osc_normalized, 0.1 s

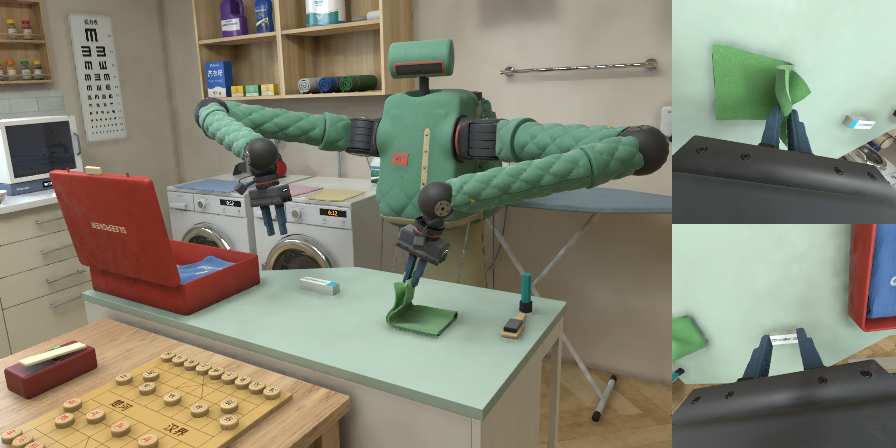R 737 -102 992, -1 16 -99, 0 -99 -16, 35. L 711 289 907, 1 -33 -94, 2 -94 33, 11. Base. Camera 1869 916 1375, -79 -57 -24, -58 82 -5

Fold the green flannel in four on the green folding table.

[0.000, 0.000, 0.000, 0.000, 0.000, 0.000, 0.37, -0.001, 0.042, -0.033, -0.059, -0.005, 0.001, 0.87, 0.000, 0.000, 0.000]
